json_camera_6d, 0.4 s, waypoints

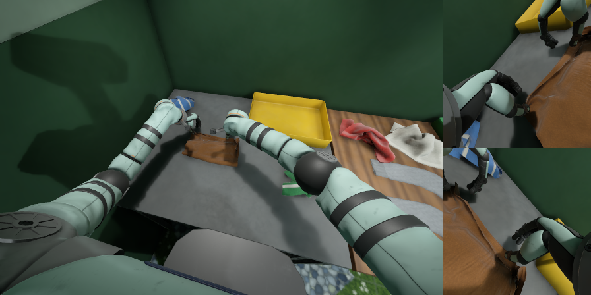R 28 -63 742, -7 56 82, 4 -82 57, 26, tips 13 20 105, 18 59 105, 3 59 106. L -121 -85 755, 11 61 78, -44 73 -51, 29, tips 12 -18 105, 18 -60 105, 3 -60 105. Base. Head 14 49. Camera 1382, -2 -58 -81
{"right": {"position": [0.028, -0.063, 0.742], "rotation": [-0.997, -0.073, -0.036, 0.040, -0.824, 0.566], "gripper": 0.026, "thumb": [0.013, 0.020, 0.105], "index": [0.018, 0.059, 0.105], "middle": [0.003, 0.059, 0.106]}, "left": {"position": [-0.121, -0.085, 0.755], "rotation": [0.890, 0.290, -0.351, -0.442, 0.735, -0.514], "gripper": 0.029, "thumb": [0.012, -0.018, 0.105], "index": [0.018, -0.060, 0.105], "middle": [0.003, -0.060, 0.105]}, "base": [0.000, 0.000, 0.000], "head": [0.250, 0.848]}

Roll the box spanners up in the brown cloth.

{"right": {"position": [0.024, -0.054, 0.755], "rotation": [-0.996, -0.080, -0.042, 0.041, -0.813, 0.580], "gripper": 0.027, "thumb": [0.013, 0.020, 0.104], "index": [0.018, 0.058, 0.106], "middle": [0.003, 0.058, 0.105]}, "left": {"position": [-0.122, -0.074, 0.773], "rotation": [0.888, 0.282, -0.363, -0.443, 0.735, -0.513], "gripper": 0.030, "thumb": [0.012, -0.018, 0.105], "index": [0.018, -0.061, 0.106], "middle": [0.003, -0.060, 0.105]}, "base": [0.000, 0.000, 0.000], "head": [0.248, 0.848]}
